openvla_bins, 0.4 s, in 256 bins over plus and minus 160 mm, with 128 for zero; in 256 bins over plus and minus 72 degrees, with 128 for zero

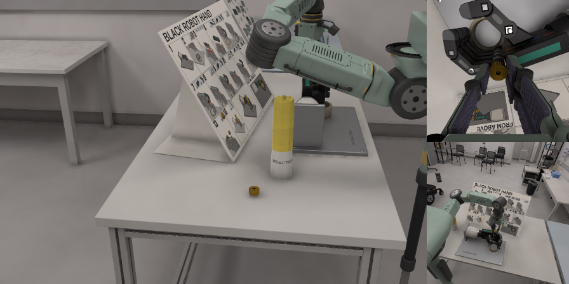R 302 -235 1500, 2 90 42, -52 37 -77, 24. Base. Camera 609, -2 -90 -43

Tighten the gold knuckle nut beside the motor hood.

128 128 128 130 204 164 0 128 128 128
